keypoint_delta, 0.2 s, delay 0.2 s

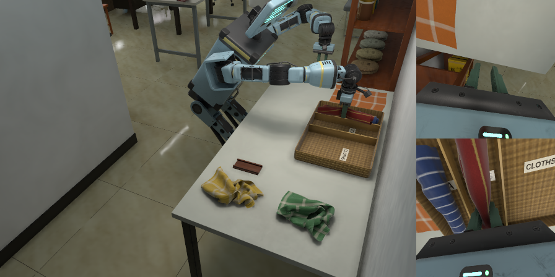R 585 917 1359, 0 100 -2, -46 -2 -89, 17. L 617 902 1886, 0 100 0, -88 0 47, 25. Base. Camera 1825, -4 60 80, 100 7 0

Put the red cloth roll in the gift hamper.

R508527508482500465490493481 L500500500 B500500500
